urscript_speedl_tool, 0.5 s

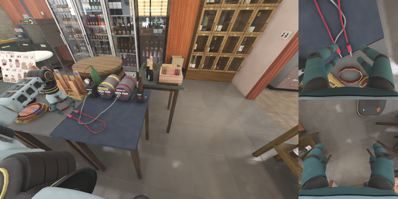R 491 197 38, 0 100 0, -89 0 45, 112, tips 19 -66 131, 19 66 131, -19 66 131, -19 -66 131. L -513 443 433, 0 100 0, -64 0 -77, 46, tips 19 31 131, 19 -31 131, -19 -32 131, -19 31 131. Base. Head 27 40. Camera 530, 0 64 77, 100 0 0

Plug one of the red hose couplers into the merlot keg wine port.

speedl(in_tool([0.000, 0.000, 0.000, 0.00, 0.00, 0.00]), a=5) # right
rq_move(0) # right
set_thumb([0.000, 0.000, 0.000]) # right
set_index([0.000, 0.000, 0.000]) # right
set_middle([0.000, 0.000, 0.000]) # right
set_ring([0.000, 0.000, 0.000]) # right
speedl(in_tool([0.003, -0.002, 0.029, 0.00, -0.01, -0.39]), a=5) # left
rq_move(149) # left
set_thumb([0.000, 0.000, 0.000]) # left
set_index([0.000, 0.000, 0.000]) # left
set_middle([0.000, 0.000, 0.000]) # left
set_ring([0.000, 0.000, 0.000]) # left
set_base([0.000, 0.000, 0.000])
set_head([0.00, 0.00])
